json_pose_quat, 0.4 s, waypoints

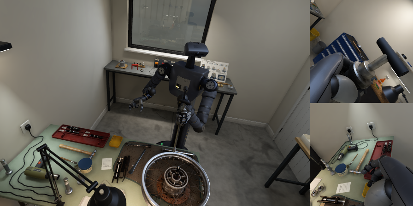R 482 -198 334, 71 41 -58, 50 -87 0, 49, tips 15 3 124, 15 91 125, 6 44 74, -10 40 66, -21 39 59. L 615 240 579, 100 -9 -1, -9 -100 3, 0, tips 16 -42 121, 22 -51 122, 5 -50 120, -12 -50 118, -25 -67 108. Base. Camera 1354 550 1157, -70 -46 -54, -60 79 11
{"right": {"position": [0.482, -0.198, 0.334], "rotation": [0.118, -0.858, -0.229, -0.443], "gripper": 0.049, "thumb": [0.015, 0.003, 0.124], "index": [0.015, 0.091, 0.125], "middle": [0.006, 0.044, 0.074], "ring": [-0.010, 0.040, 0.066], "little": [-0.021, 0.039, 0.059]}, "left": {"position": [0.615, 0.240, 0.579], "rotation": [0.043, 0.711, -0.023, 0.701], "gripper": 0.000, "thumb": [0.016, -0.042, 0.121], "index": [0.022, -0.051, 0.122], "middle": [0.005, -0.050, 0.120], "ring": [-0.012, -0.050, 0.118], "little": [-0.025, -0.067, 0.108]}, "base": [0.000, 0.000, 0.000]}

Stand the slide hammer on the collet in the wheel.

{"right": {"position": [0.478, -0.200, 0.335], "rotation": [0.118, -0.857, -0.229, -0.445], "index": [0.015, 0.090, 0.125], "little": [-0.021, 0.039, 0.060]}, "left": {"position": [0.611, 0.237, 0.584], "rotation": [0.042, 0.715, -0.024, 0.697], "thumb": [0.018, -0.071, 0.106], "index": [0.020, -0.040, 0.117], "middle": [0.005, -0.049, 0.119], "ring": [-0.012, -0.047, 0.116], "little": [-0.031, -0.060, 0.108]}, "base": [0.043, 0.002, 0.103]}
